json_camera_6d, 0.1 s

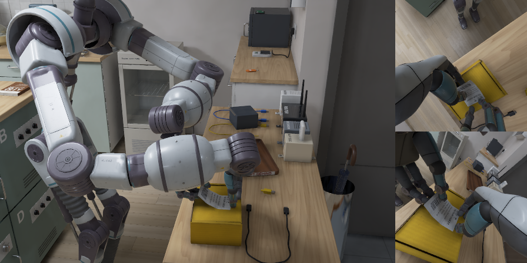R 111 206 1275, 1 91 42, 10 -41 90, 24, tips 22 36 153, 30 80 155, 6 80 154. L 10 176 1280, 76 64 12, 63 -67 -39, 18, tips 21 -39 153, 30 -77 154, 6 -76 155. Base. Camera 820, 0 -91 -42
{"right": {"position": [0.111, 0.206, 1.275], "rotation": [-0.995, -0.034, 0.095, 0.100, -0.414, 0.905], "gripper": 0.024, "thumb": [0.022, 0.036, 0.153], "index": [0.030, 0.080, 0.155], "middle": [0.006, 0.080, 0.154]}, "left": {"position": [0.010, 0.176, 1.280], "rotation": [0.167, -0.378, 0.911, 0.627, -0.672, -0.394], "gripper": 0.018, "thumb": [0.021, -0.039, 0.153], "index": [0.030, -0.077, 0.154], "middle": [0.006, -0.076, 0.155]}, "base": [0.000, 0.000, 0.000]}

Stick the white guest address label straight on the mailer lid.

{"right": {"position": [0.118, 0.207, 1.274], "rotation": [-0.995, -0.032, 0.097, 0.101, -0.408, 0.907], "gripper": 0.027, "thumb": [0.020, 0.035, 0.153], "index": [0.030, 0.084, 0.155], "middle": [0.005, 0.080, 0.154]}, "left": {"position": [0.011, 0.176, 1.280], "rotation": [0.167, -0.378, 0.910, 0.628, -0.671, -0.394], "gripper": 0.010, "thumb": [0.021, -0.043, 0.153], "index": [0.030, -0.073, 0.154], "middle": [0.006, -0.071, 0.155]}, "base": [0.000, 0.000, 0.000]}
